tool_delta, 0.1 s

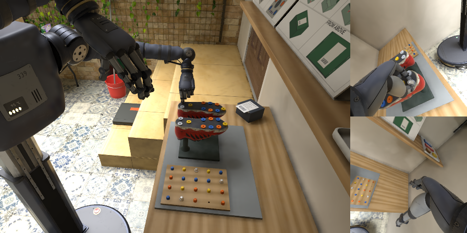R -105 230 416, 0 100 0, 89 0 -45, 96, tips 15 -12 123, 21 106 124, 4 106 125, -13 107 122, -28 104 102. L 40 626 945, 0 100 0, 8 0 100, 4, tips 15 -34 124, 16 -60 125, 7 -45 63, -10 -43 56, -22 -42 51. Base. Camera 843, 0 61 79, 100 0 0

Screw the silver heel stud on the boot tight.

R499500500500500500500 L500500499500500541496t500495499i501505498m500500500r500500500l500500500 B500500500
